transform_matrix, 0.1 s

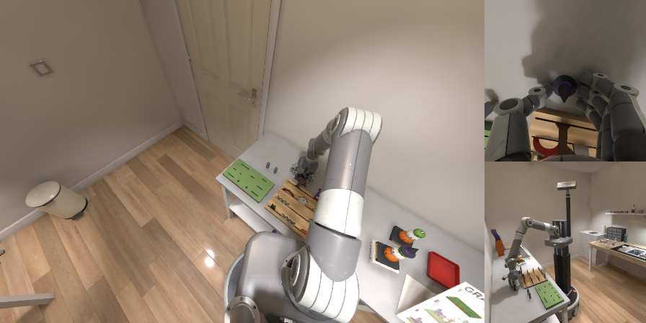R 644 -53 29, 0 0 -100, -23 -97 0, 46, tips 0 -36 175, 30 34 178, 0 34 178, -30 34 178. Base. Camera 11 175 960, 56 14 -81, 25 -97 0
matrix: 0.973 -0.230 0.001 0.644 -0.230 -0.973 0.002 -0.053 0.000 -0.002 -1.000 0.029; gripper: 0.046; thumb: 0.000 -0.036 0.175; index: 0.030 0.034 0.178; middle: 0.000 0.034 0.178; ring: -0.030 0.034 0.178
base: 0.000 0.000 0.000

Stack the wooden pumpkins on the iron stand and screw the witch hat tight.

matrix: 0.973 -0.230 0.003 0.643 -0.230 -0.973 0.002 -0.054 0.002 -0.002 -1.000 0.026; gripper: 0.039; thumb: 0.000 -0.032 0.174; index: 0.030 0.031 0.177; middle: 0.000 0.032 0.178; ring: -0.030 0.032 0.177
base: 0.000 0.000 -0.001
